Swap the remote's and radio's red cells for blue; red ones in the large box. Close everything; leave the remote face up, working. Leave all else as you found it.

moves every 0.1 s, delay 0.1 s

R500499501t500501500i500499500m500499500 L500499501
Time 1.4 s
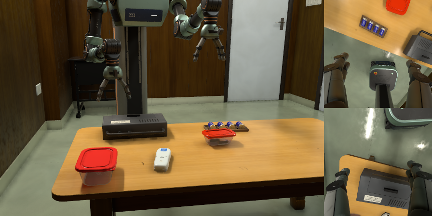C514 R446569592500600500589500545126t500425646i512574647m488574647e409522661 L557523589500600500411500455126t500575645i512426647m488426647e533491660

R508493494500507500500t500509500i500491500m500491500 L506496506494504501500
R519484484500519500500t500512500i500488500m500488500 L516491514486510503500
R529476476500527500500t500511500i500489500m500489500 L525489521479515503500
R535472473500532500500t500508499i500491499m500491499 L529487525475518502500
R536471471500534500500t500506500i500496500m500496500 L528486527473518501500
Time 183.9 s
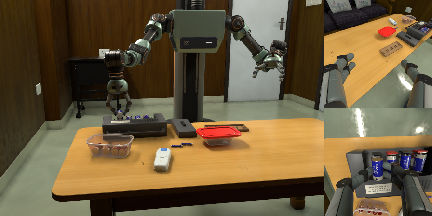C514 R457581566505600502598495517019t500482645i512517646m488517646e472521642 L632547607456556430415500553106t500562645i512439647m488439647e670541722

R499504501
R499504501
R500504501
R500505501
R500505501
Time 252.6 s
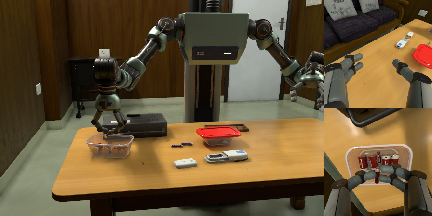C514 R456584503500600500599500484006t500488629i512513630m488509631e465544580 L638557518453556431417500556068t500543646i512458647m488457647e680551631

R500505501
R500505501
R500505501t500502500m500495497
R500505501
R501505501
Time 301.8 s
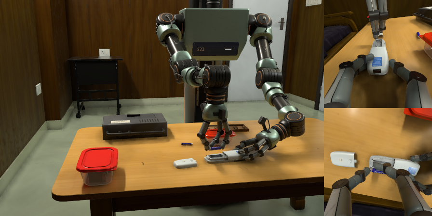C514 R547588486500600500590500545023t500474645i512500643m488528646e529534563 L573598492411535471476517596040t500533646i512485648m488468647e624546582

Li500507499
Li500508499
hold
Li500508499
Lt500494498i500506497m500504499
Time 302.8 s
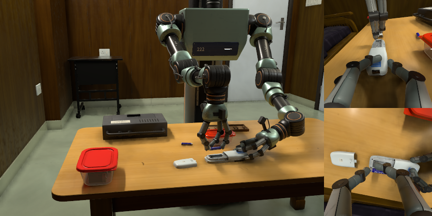C514 R547588486500600500590500545023t500474645i512500643m488528646e529534563 L573597492411535471476517596026t500528645i512503641m488468647e624546582

Lt500474490i500502500m500528491
Li500501501
hold
R500503500500501500500 Li500500501
R501511500
R501515500500501500500 Li500499502m500529491
R500513500
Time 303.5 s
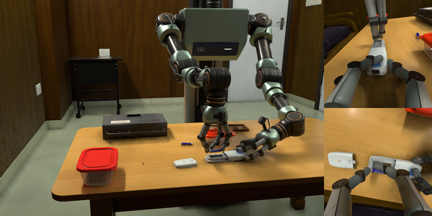C514 R547592486500600500590500544023t500474645i512500643m488528646e529534563 L573597492411535471476517596025t500528645i512503642m488468647e624546582

R500507500 Li500498503
hold
R500500501
Li500496503
hold
Rt500504499m500493499
Rt500499500m500499500
Rt500499500i500502500m500502500 Li500494504m500530490
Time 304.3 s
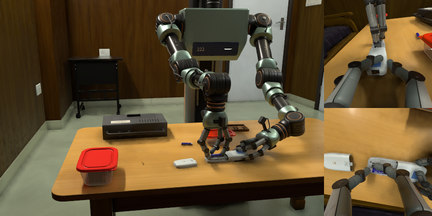C514 R547594485500600500590500543024t500473645i512500643m488528647e529534563 L573597492411535471476517596025t500528645i512503642m488468647e624546582

Rt500498500i500503500m500503500
Rt500497500i500505500m500504500
Rt500493500i500514502m500507500
Rt500495500i500523503m500505500 Li500493505
Rt500498500i500524503m500501500
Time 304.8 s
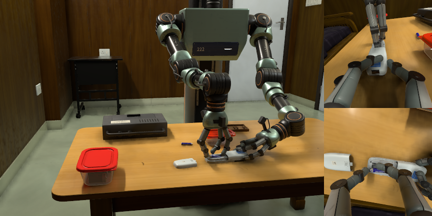C514 R547594485500600500590500543036t500468645i512508644m488534647e529534563 L573597492411535471476517596025t500528645i512503642m488468647e624546582

Rt500502500m500498500
Rt500502500i500510501 Lt500474489i500492505m500530489
Rm500497500
Rm500497500
R500497501
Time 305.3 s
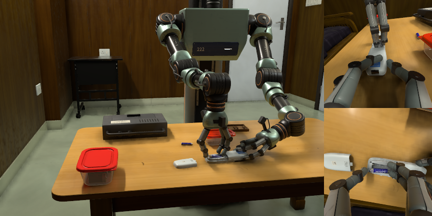C514 R547594485500600500590500543046t500468645i512530647m488532647e529534563 L573597492411535471476517596025t500527644i512502643m488467647e624546582

R500494501
R500491501
R499488501
R499489501
R500493501
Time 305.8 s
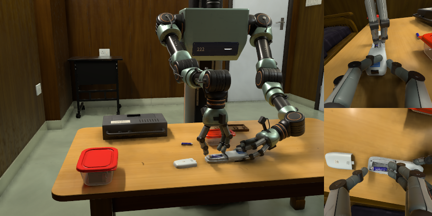C514 R547591486500600500590500543045t500468645i512530647m488531647e529534563 L573597492411535471476517596025t500527644i512502644m488466647e624546582

hold
R500499500
hold
Lm500532488
hold
R500498500501502498500t500496500i500505500m500504500
R501495499503509488500t500492500i500509500m500508500
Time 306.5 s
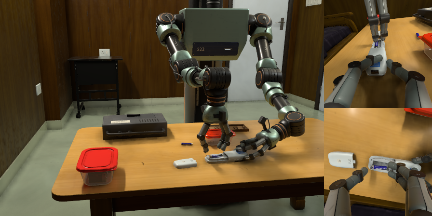C514 R547590486500600500590500543045t500468645i512530647m488531647e529534563 L573597492411535471476517596025t500527644i512502644m488467647e624546582

R501493498506515479500t500492500m500508500
R500495498508517477500
R501498498508514480500
R504501500505508488500
R507503501501503495500
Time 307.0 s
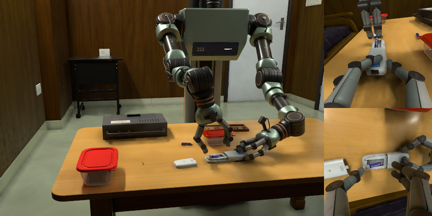C514 R549588484532595507592467520061t500460645i512539647m488538647e519532559 L573597492411535471476517596025t500527644i512502643m488467647e624546582

R510503503
R509502503
R509500503
R510500503
R510502503
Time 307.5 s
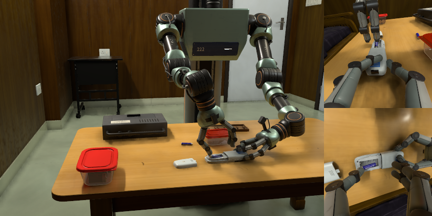C514 R553589485534594506592466519063t500459645i512539647m488539647e521533560 L573597492411535471476517596025t500527644i512502644m488466647e624546582

R508502503
R506501502t500504500
R504500502t500506500
Rt500508500 Li500495503m500533488
Rt500509500
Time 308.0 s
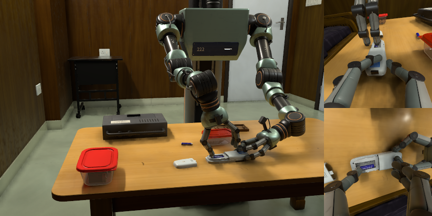C514 R555590486533594506592466519067t500455645i512539647m488539647e523533560 L573597492411535471476517596025t500526644i512501644m488466646e624546582

Rt500503500i500506500m500506500
R502503502
R502506502t500502500
R498505501
R494503500
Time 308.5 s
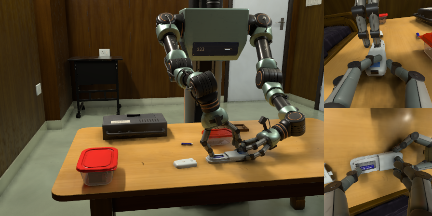C514 R555591486533594506592466519073t500454645i512544647m488544647e522533560 L573597492411535471475517595025t500526644i512501644m488466646e624546582

R491502499i500501500
R490501499t500500501m500501500
R491500500t500497501
R494498500t500494501
R496497500t500492500
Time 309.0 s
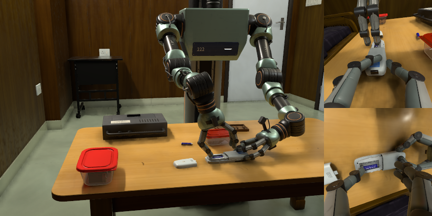C514 R552591485534594507592465519067t500461646i512545647m488545647e520533560 L573597492411535471476517596025t500526644i512501644m488466646e624546582

R497496500t500492500
R496490500t500494499
R496483500t500498500
R497485501t500501500
hold
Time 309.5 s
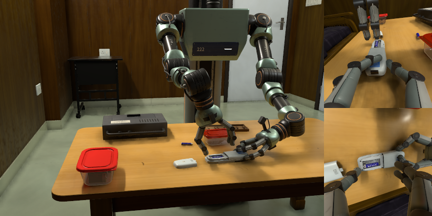C514 R550587485534594506592466519076t500452646i512545647m488545647e519533560 L573597492411535471476517596025t500526644i512501644m488466646e624546582

hold
hold
R489501511498501503500t500508500i500495500m500492500
R479502521496502506500t500510500m500490500
R473504530496503507500t500504500m500495500
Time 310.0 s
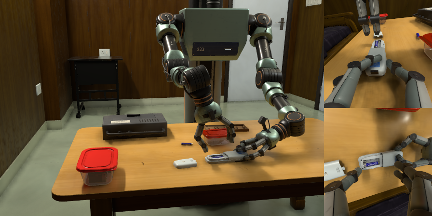C514 R548586487531595505593468519068t500457646i512543647m488542647e518539565 L573597492411535471476517596025t500526644i512501644m488466646e624546582

R471502534495504508500t500505500i500495500m500495500
R469504541494504510500i500495500
R472504548493504510500t500500499i500499500m500499500
R477505551493504510500t500504499i500497499m500496499
R481506556492505511500t500501500i500498500m500499500
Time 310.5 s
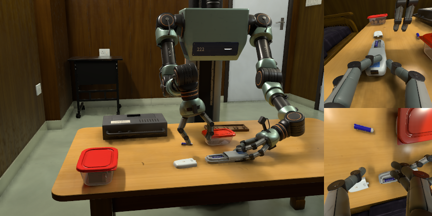C514 R533588507517598492598485515057t500463645i512537647m488536647e516558589 L573597492411535471476517596025t500526644i512501644m488466646e624546582

R485505555493505510500
R491503539495503507500m500501500
R496501517
hold
hold
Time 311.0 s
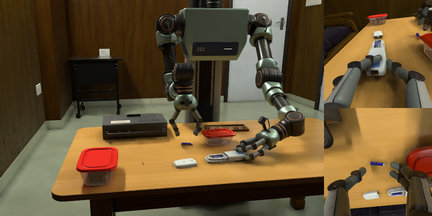C514 R527590525504598482599497510054t500464646i512535647m488535647e520564608 L573597492411535471476517596025t500526644i512501644m488466646e624546582

R501506497509500502500
R501512496516499503500
R501514496514499503500
R500512499507499502500
R500506500502500501500
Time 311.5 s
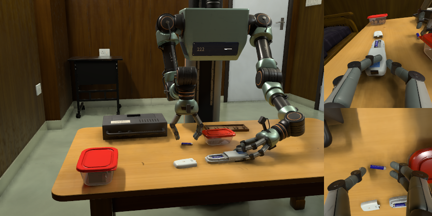C514 R527595524501600499599499511054t500464646i512535647m488535647e520562599 L573597492411535471476517596025t500526644i512501644m488466646e624546582

hold
hold
hold
R500501501
R500503501
R500504500
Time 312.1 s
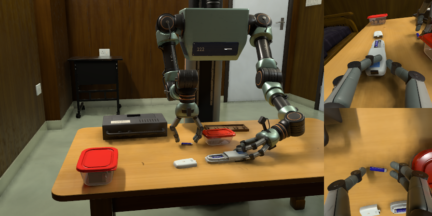C514 R527597524501600500599500511054t500464646i512535647m488535647e520562599 L573597492411535471476517596025t500526644i512501644m488466646e624546582

R500504500
R500504500
R500504501
R500503500
hold
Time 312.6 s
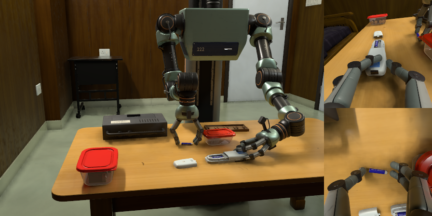C514 R527599524501600500599499511054t500464646i512535647m488535646e520562600 L573597492411535471476517596025t500526644i512501644m488466646e624546582

R500499500 L500499501500500500500
hold
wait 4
Rt500504500i500497500m500497500 Lt500478491m500531489
Rt500505500i500495500m500495500 Lt500483494i500494503m500527492
Rt500505500i500495500
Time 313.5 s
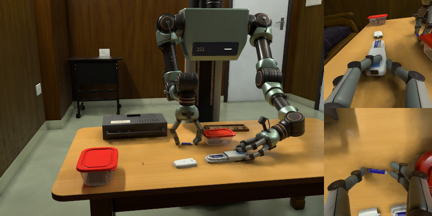C514 R527599524501600500599499511051t500466646i512534647m488534647e520562600 L573597492411534471475517596025t500526644i512501644m488466646e624546582

Rt500505500i500495500m500495500
Rt500505500i500495500m500495500
Rt500506500i500495500m500495500
Rt500501500i500495500m500499500
Ri500495500
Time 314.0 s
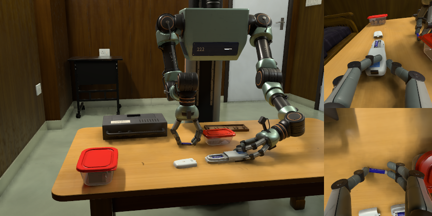C514 R527599524500600500599500511039t500471646i512527647m488529647e520562600 L573597492411534471476516596026t500526644i512501644m488466646e624546582

R500500501i500495500
Ri500495500
Ri500495500
Ri500495500
Ri500495500
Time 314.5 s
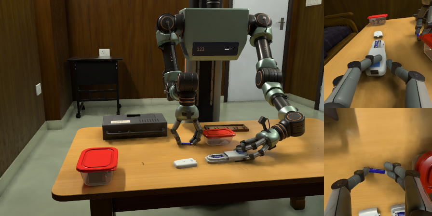C514 R527599524500600500599500511037t500471646i512520647m488529647e520562600 L573597492411534471476516596026t500526644i512501644m488466646e624546582

Ri500495500
Ri500495500
Ri500495500
Ri500495500
Ri500494500
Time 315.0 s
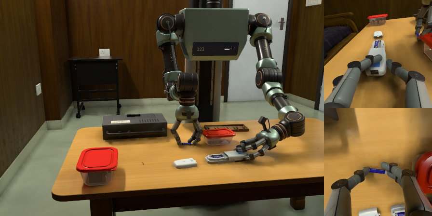C514 R527599524500600500599500511033t500471646i512513647m488529647e520562600 L573597492411534471476516596026t500526644i512501644m488466646e624546582

Ri500494500
Ri500494500
Rt500503499i500499499m500498499
Rt500507498i500498498m500495499
Rt500511497i500495497m500492498
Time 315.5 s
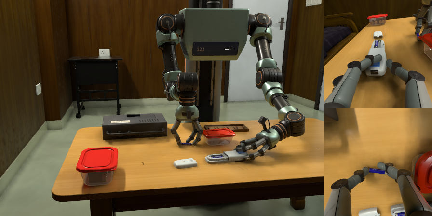C514 R527599524500600500599500511029t500471646i512506646m488529647e520562600 L573597492411534471476516596026t500526644i512501644m488466646e624546582

Rt500512497i500494497m500491498
Rm500490498
Rt500509498m500489498
Rm500488498
hold
hold
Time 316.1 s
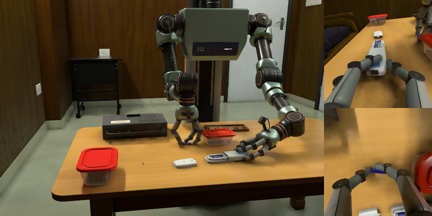C514 R527599524501600500599499511023t500475645i512501643m488529647e520562600 L573597492411534471476516596026t500526644i512501644m488466646e624546582

R500494500
R502488497500499500500
R510482484500496499500
R520481471501493497500
R526481461501490497500
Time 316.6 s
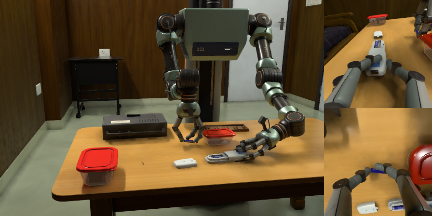C514 R531593518502600501599498516023t500475645i512501643m488530647e522559592 L573597492411534471475517596026t500526644i512501644m488466646e624546582

R528484460500490497500
R529487458500489496500
R529491458500489496500i500499500m500486497
R528494458499489496500
R527497460499490496500
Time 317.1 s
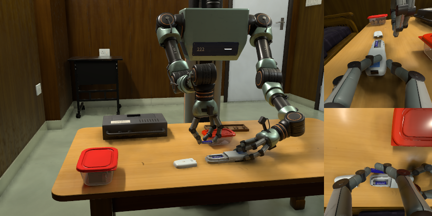C514 R546588496508600503594492534023t500475645i512500643m488530647e527544571 L573597492411534471476516596026t500526644i512501644m488466646e624546582

R518499473499493497500
R508499488
hold
hold
R499506500499502500500
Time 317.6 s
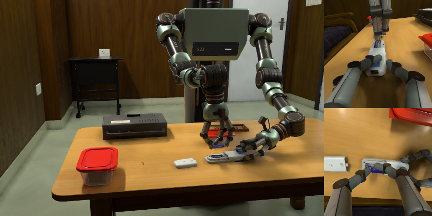C514 R551588489510599503591489540022t500475645i512500643m488530647e528537565 L573597492411534471476516596026t500526644i512501644m488466646e624546582

R498514499500504500500
R498515500
R499510500
hold
R500501501
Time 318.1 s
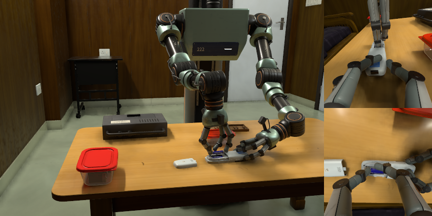C514 R550594488510599503592489537022t500475645i512500643m488530647e528537565 L573597492411534471476516596026t500526644i512501644m488466646e624546582

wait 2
Rt500504499m500493499
Rt500501500m500499500
Rt500498500i500502500m500501500
Rt500497500i500503500m500503500
Rt500496500i500505501m500504500
Rt500492500i500514502m500507500
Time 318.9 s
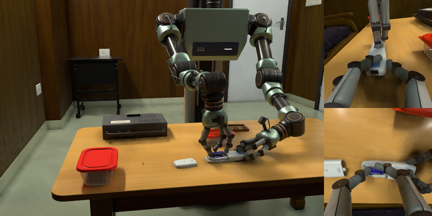C514 R550594488510599502592489537027t500473645i512502643m488532647e528537565 L573597492411534471476516596026t500526644i512501644m488466646e624546582

Rt500495500i500523503m500504500
Rt500498500i500524502m500500499
Rt500501500m500496499
Rm500494499
Ri500504500
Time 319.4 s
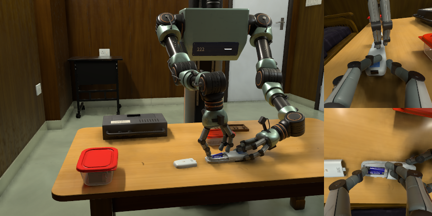C514 R550594488510599502592489537046t500468645i512527646m488534647e528537565 L573597492411534471476516596026t500526644i512501644m488466646e624546582

Rm500497500
R500497501
R500494501
R500491501
R500488501
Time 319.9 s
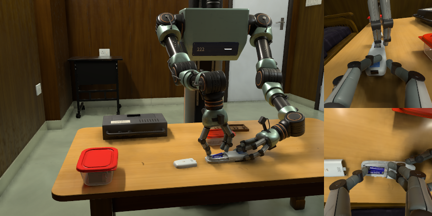C514 R550592489510599503592489537045t500468645i512530646m488530646e528537565 L573597492411534471476516596026t500526644i512501644m488466646e624546582

R500488501
hold
hold
hold
R496504502501506498500t500496500i500505500m500505500
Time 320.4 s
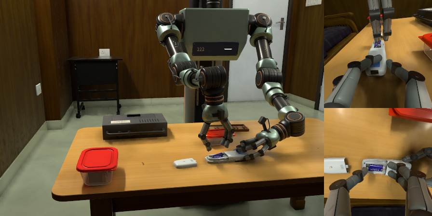C514 R550589489510599502592489537045t500468645i512530646m488530646e528537565 L573597492411534471476516596026t500526644i512501644m488466646e624546582

R493508503502511497500t500492500i500509500m500509500
R491510504503512497500t500492500m500508500
R492507503502509497500
R493506501501505498500
R494504500
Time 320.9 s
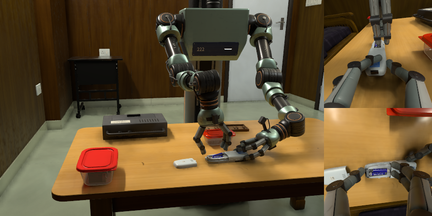C514 R547593490515599504596484522061t500461645i512538646m488538646e524539566 L573597492411534471476516596026t500526644i512501644m488466646e624546582

R493502499
R492500499
R492500499
R492500499
R493500499
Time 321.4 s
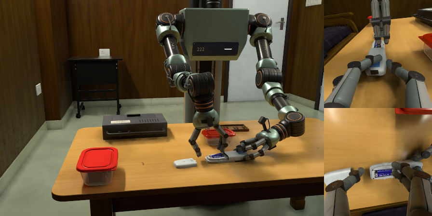C514 R544594489516599504596484522063t500460645i512538646m488542646e522539565 L573597492411534471476516596026t500526644i512501644m488466646e624546582

R493500499m500496500
R494501500i500501501m500494500 Lt500480492m500529491
R494501500m500492500 Lt500477491m500531490
Rm500490500 Lt500475489i500496502m500533489
Rm500488499
